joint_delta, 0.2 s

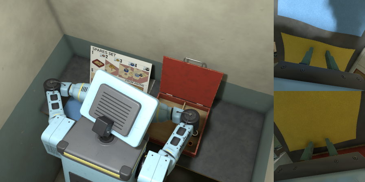R joints 103 17 -100 115 -104 83 12, 349 -14 30, -1 0 -100, 100 -4 -1, 40. L joints 98 48 -95 130 71 -84 -9, 355 183 28, 0 0 -100, 100 -2 0, 40. Torso joints 434. Base. Camera -157 -347 1591, 40 24 -88, 38 -92 -8

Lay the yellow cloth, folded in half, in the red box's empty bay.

R485496489484483489496501 L485497492487480512491500 B500500500
